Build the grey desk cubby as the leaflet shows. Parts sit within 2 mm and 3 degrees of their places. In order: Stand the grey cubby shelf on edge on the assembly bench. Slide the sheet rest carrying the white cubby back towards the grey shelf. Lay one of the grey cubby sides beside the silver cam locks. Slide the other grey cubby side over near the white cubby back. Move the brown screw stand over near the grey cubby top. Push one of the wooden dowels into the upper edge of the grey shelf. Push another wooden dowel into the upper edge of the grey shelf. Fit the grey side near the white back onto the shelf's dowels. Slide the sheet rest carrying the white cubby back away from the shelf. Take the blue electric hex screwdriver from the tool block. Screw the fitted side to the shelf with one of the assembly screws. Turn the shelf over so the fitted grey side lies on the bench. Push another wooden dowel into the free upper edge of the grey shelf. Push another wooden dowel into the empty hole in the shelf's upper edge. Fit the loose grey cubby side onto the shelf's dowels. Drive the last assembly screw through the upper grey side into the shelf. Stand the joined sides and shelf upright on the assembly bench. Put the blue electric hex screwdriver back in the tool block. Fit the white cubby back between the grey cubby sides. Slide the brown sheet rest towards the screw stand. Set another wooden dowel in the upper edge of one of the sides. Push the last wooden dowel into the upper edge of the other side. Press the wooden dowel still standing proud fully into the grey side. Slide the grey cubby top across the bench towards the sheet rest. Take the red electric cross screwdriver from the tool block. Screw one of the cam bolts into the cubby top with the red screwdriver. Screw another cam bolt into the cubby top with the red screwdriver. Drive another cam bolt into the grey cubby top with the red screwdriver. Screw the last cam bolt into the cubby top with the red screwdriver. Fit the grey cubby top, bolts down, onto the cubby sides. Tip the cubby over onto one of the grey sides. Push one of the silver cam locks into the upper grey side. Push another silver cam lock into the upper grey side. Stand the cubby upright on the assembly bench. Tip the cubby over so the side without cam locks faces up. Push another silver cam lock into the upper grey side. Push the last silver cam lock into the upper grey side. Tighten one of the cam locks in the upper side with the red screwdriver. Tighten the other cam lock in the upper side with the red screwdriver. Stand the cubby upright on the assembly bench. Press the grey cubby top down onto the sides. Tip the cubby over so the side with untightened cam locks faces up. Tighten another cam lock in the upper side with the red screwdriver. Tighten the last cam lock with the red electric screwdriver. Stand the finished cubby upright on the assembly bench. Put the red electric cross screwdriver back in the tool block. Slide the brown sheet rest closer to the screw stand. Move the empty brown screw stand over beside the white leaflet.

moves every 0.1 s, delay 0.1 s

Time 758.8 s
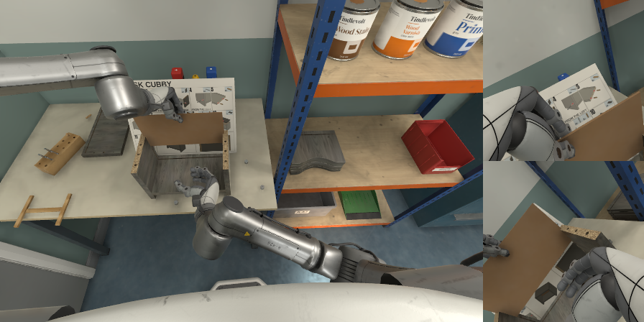C556 R459648333419525553559531575046t514520634i525582635m506582635r488583631e568643267 L452628375523597512499512401000t517457633i525444635m505445635r489447630e372549300 E495556

L502526499t501450465m498511494
L502525499t501450465m498510495
L501525499t501450466m499512494
L501523498t501450466m500515491
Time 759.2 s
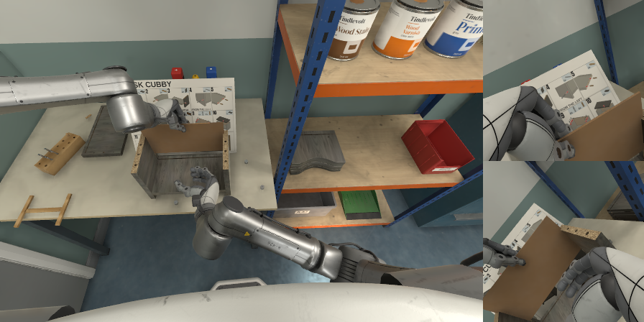C556 R459648333419525553559531575046t514520634i525582635m506582635r488583631e568643267 L452640375523597512499512401000t517457633i525444635m505445635r489447630e373557301 E495556

L501518499t501450466m498511494
L501513499t501450465m497509495
L501508499t501450465m497510494
L501506499t501450466m497510495
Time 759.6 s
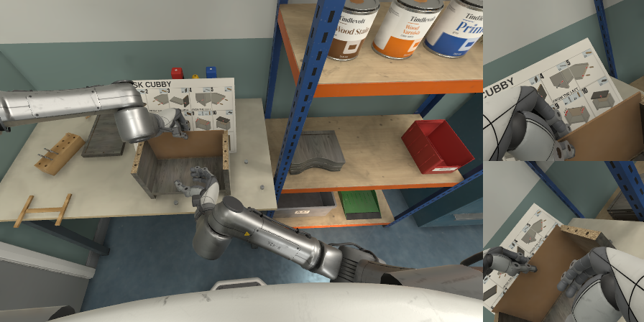C556 R459648333419525553559531575046t514520634i525582635m506582635r488583631e568643267 L452648375523597512499512401000t517457633i525444635m509445635r489446630e374563301 E495556

L501505499t501451466m497511494
L501503499t501451466m498513493
Lt501451466m499514492
Lt501451466m501517489
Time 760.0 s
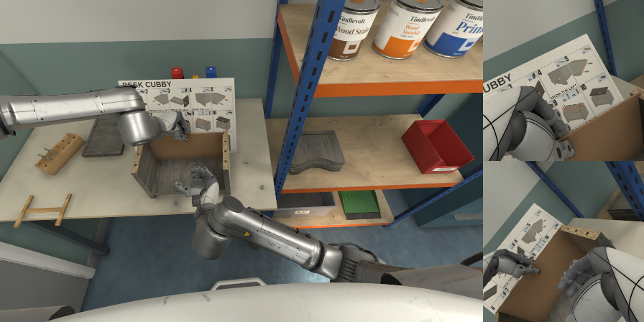C556 R459648333419525553559531575046t514520634i525582635m506582635r488583631e568643267 L452650375523597512499512401000t517457633i525444635m504445635r489446630e375565301 E495556

Lt501450466m502518488r500506497
Lt501450466m500515491
Lt498472487i495520490m499508496r500503498
Lt500500499i500500501m499501500r501500500
Lt500501500i500499500m499500500
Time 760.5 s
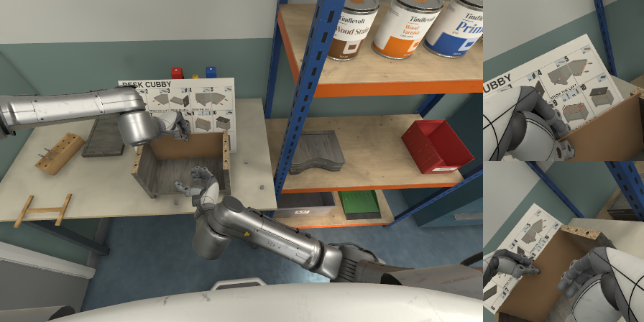C556 R459648333419525553559531575046t514520634i525582635m506582635r488583631e568643267 L452650375523597512499512401000t517457633i525444635m507445635r489446630e375565301 E495556

Lm499499500r500499500
L501500499t500499500i499500499
Lt500499499i500497499m499498499r500498500
Lt500502499i500492499m499495500r500495500
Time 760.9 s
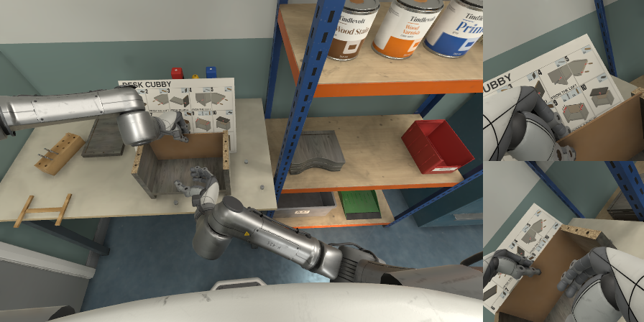C556 R459648333419525553559531575046t514520634i525582635m506582635r488583631e568643267 L452651375523597512499512401000t517461634i525444636m506444635r489445630e375565301 E495556

Lt499507500i500486497m500490500r500489501
Lt498511501i500484498m501488501r499488501
Lt499508501i500491500m501490500r499489501
Lt499503500i500498501
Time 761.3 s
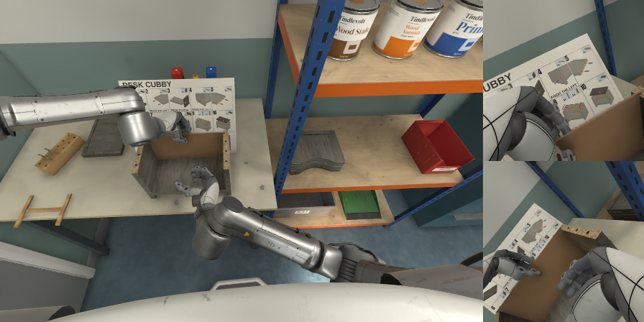C556 R459648333419525553559531575046t514520634i525582635m506582635r488583631e568643267 L452651375523597512499512401017t516466634i525431634m505435635r489435631e375565301 E495556

hold
hold
Lm501500500
Lt500500501
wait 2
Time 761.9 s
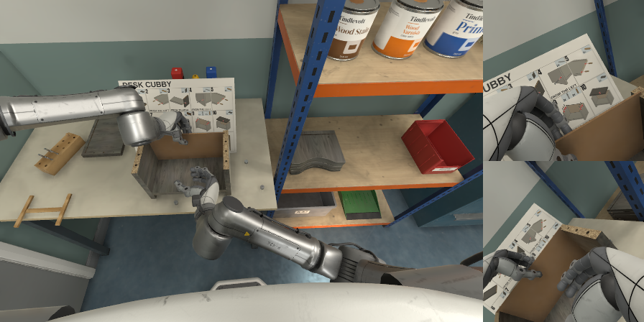C556 R459648333419525553559531575046t514520634i525582635m506582635r488583631e568643267 L452651375523597512499512401025t515470634i525429635m507429635r488429631e375565301 E495556

hold
hold
L502499499
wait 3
R512506490503497501500 L498484497t499504500i500497501m500496501r500496500
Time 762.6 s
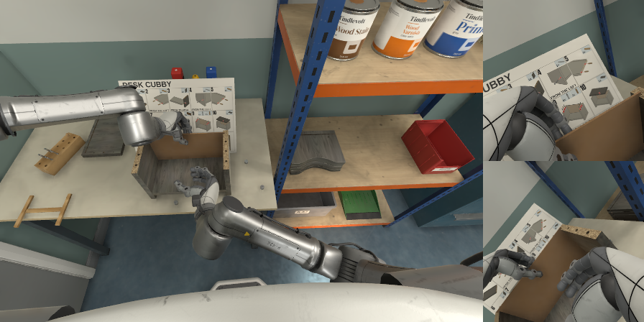C556 R459648333419525553559531575046t514520634i525582635m506582635r488583631e568643267 L452651375523597512499512401024t515470635i525429635m507429635r488429631e375565301 E495556

R524513479506493502500 L493468494500500501500t499505500i500495501m500495501r500494500
R535518470509491503500 L488455490500498503500m500496500r500495500e487465493
R539521466510490503500 L484453485500496504500i500498500e485463489
R540523465510489504500 L477457481500494507500e485465486
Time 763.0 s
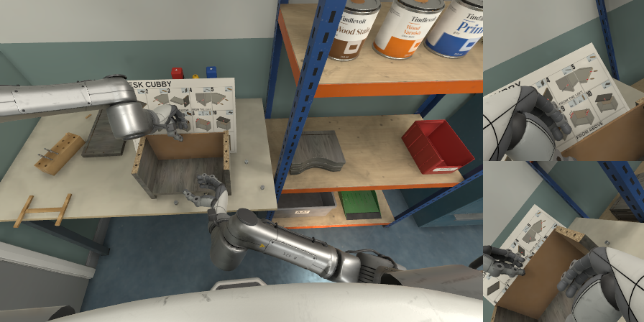C556 R467652326415520548552527581046t514520634i525582635m506582635r488583631e581643262 L449640373521597512500513401033t515474635i525425636m507425636r488424631e372557299 E495556

R540522465510488504500 L469465478500493509500
R541520466509488503500 L459480479500494508500
R542516465508487503500 L452495482500495505500
R544509466505486503500 L448507486500497501500
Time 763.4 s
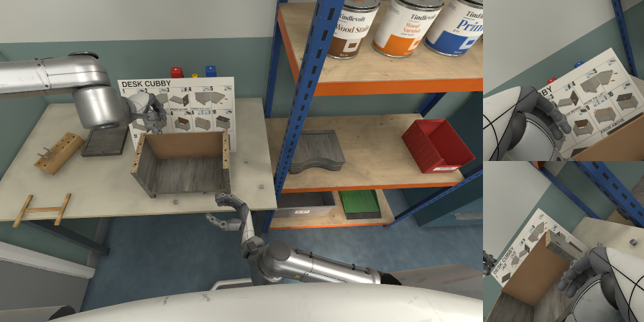C556 R483660312407510535537517592046t514520634i525582635m506582635r488583631e602637251 L436625366511598515507514401034t514474635i525424636m507425635r488424631e364544291 E495556

R545501468502485502500e551465490 L448513488
R546492471499484501500 L447515489501500499500
R546486473496483500500 L448515490502500499500
R546483473495482500500 L448515489502500499500
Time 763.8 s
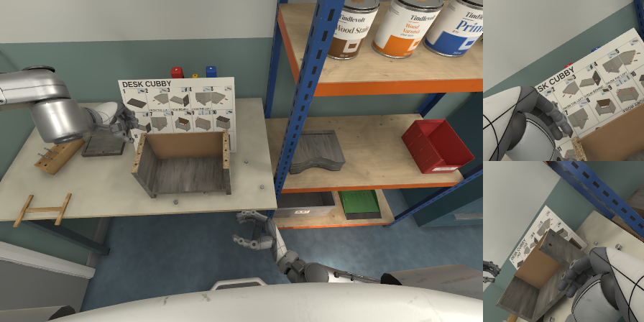C556 R501661298401506515516514598046t514520634i525582635m506582635r488583631e624623246 L414630361510598516509515402034t514474635i525424636m507425635r488424631e355541276 E495556

R545482474495482500500 L448515489502500499500
R545482475494482499500 L448515489
R544483477494482497500 L447515489501500499500e495493483
R540488482494483495500 L448515489501500498500
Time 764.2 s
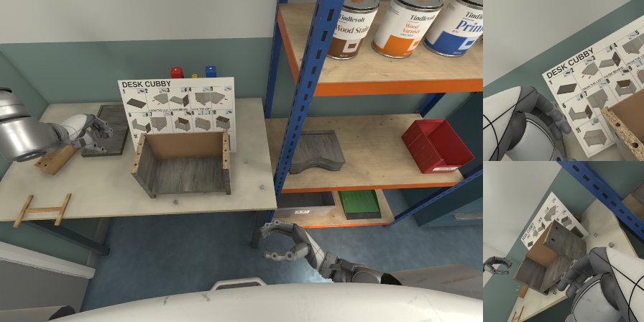C556 R520655287401508489491522597046t514520634i525582635m506582635r488583631e642601246 L392636357511598518509517402034t514474635i525424636m507425635r488424631e350540264 E495556

R535493487494484493500 L448515490502499498500
R529498493494485491500 L448515490502499499500
R524502497495486489500 L448515489
R520505499496487489500 L448514487
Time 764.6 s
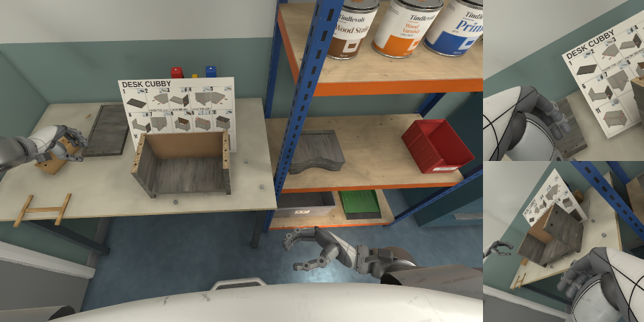C556 R535652280407517466472533590046t514520634i525582635m506582635r488583631e651579256 L371643352513597520510519402034t514474635i525424636m507425635r488424631e349539259 E495556

R517506500496488490500 L450513484499500500500
R514505500497491491500 L452511479497500502500
R511503500498493493500 L454510475495500504500
R506501499 L456508470493501506500
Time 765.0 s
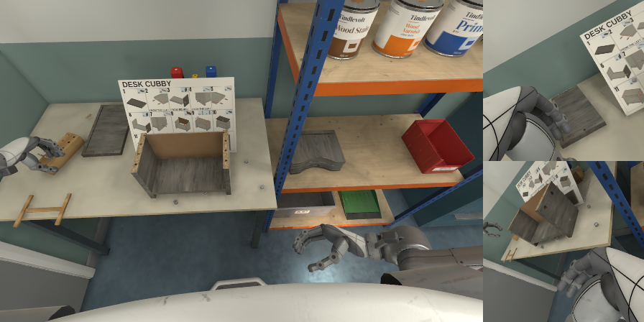C556 R543655279418527450464542583046t514520634i525582635m506582635r488583631e652569266 L350649346513597519510517402034t514474635i525424636m507425635r488424631e350536260 E495556

L459507468492501507500
L464506470491501507500
R500500499500500500500 L469505472492501507500
L475504478493501506500
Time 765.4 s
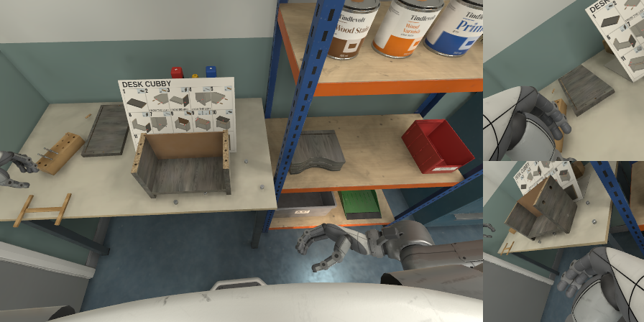C556 R544655279420529448463544582046t514520634i525582635m506582635r488583631e651567269 L332652333506600508507508401034t514474635i525424636m507425635r488424631e351533262 E495556

L480503483495500504500
L489501491497500502500
hold
hold
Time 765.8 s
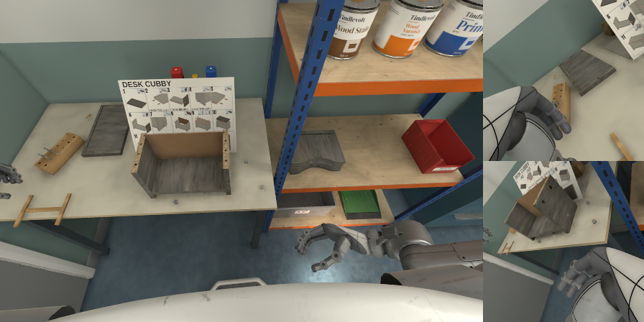C556 R544655279420529447463544581046t514520634i525582635m506582635r488583631e651567269 L324654326500600501506501400034t514474635i525424636m507425635r488424631e351532263 E495556

hold
hold
hold
R502500499
hold
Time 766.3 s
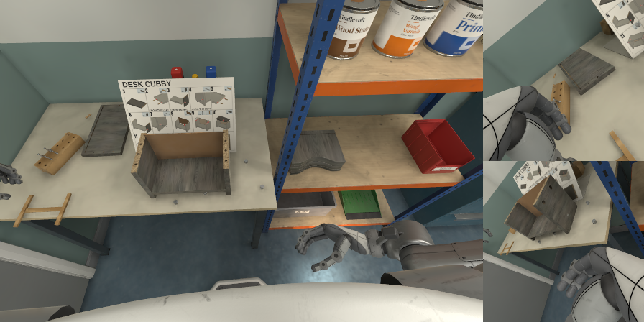C556 R544655279420529447463544581046t514520634i525582635m506582635r488583631e651567269 L324654326500600500506500400034t514474635i525424636m507425635r488424631e352532264 E495556

hold
hold
R501501499 L501501499
R500507499e499507502 L501506499e500508500
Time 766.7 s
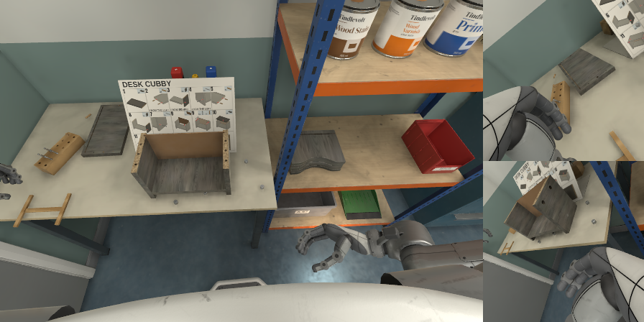C556 R545656279420529447463544581046t514520634i525582635m506582635r488583631e651566269 L324654326500600500506500400034t514474635i525424636m507425635r488424631e352532264 E495556

R500516499e499516502 L501515499e500516500
R500523499e499523502 L500523498e500523501
R501523499e499523502 L500523499e500524502
R500521499e500521502 L500520499e500521502
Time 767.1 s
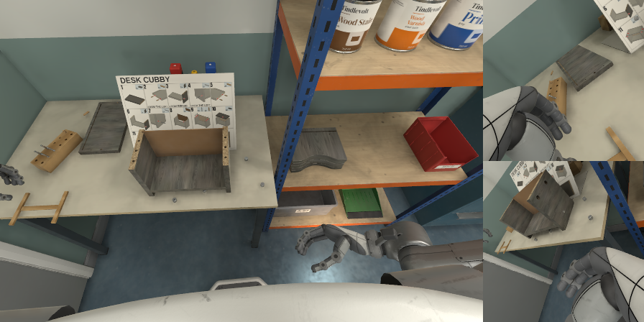C556 R545657279420529447463544581046t514520634i525582635m506582635r488583631e651567270 L324656326500600500506500400034t514474635i525424636m507425635r488424631e351533264 E495556

R501519499e500520501 L501517499e501519501
R501520499e500521501 L501519499e501521501
R501522499e500523501 L501522499e500524501
R500522499e500523501 L501522499e500524502
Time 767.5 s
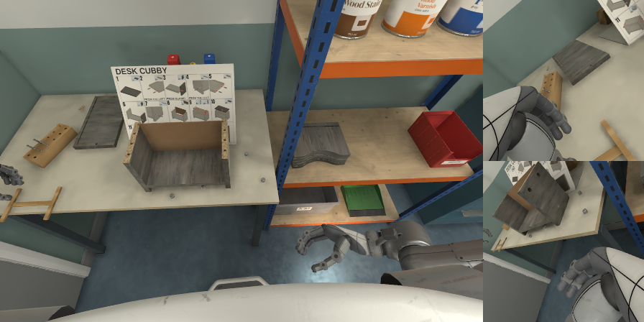C556 R545657279420529448463544582046t514520634i525582635m506582635r488583631e651566270 L324656326500600500506500400034t514474635i525424636m507425635r488424631e351532264 E495556

R500518499e500520500 L501517499e501519501
R500510499e501512499 L500509499e501512500
Re501503501
R501500499
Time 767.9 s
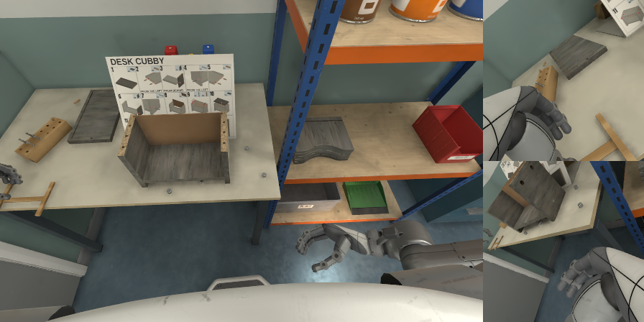C556 R545655279420529447463544581046t514520634i525582635m506582635r488583631e651566269 L324654326500600500506500400034t514474635i525424636m507425635r488424631e351532263 E495556

L501499499
hold
hold
L501507498
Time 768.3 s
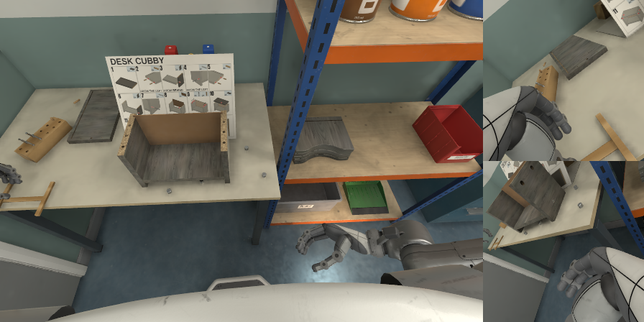C556 R545655279420529447463544581046t514520634i525582635m506582635r488583631e651566270 L324654326500600500506500400034t514474635i525424636m507425635r488424631e351532263 E495556

L501520495
L501526494
L500523495
L500516497
